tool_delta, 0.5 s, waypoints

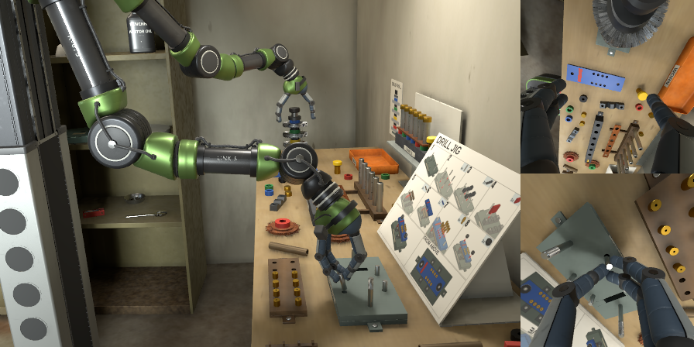R 146 468 857, 10 99 -5, -88 11 47, 0, tips 0 -7 145, 12 12 148, -12 4 145. L 121 319 1791, 0 100 0, 99 0 15, 115, tips 0 67 146, 12 -65 147, -12 -65 147. Base. Camera 531, -1 29 96, 100 4 0

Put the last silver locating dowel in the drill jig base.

R499497506495506499500t500505498i500490496m500499500 L500500500500500500501t500500500i500499500m500499500
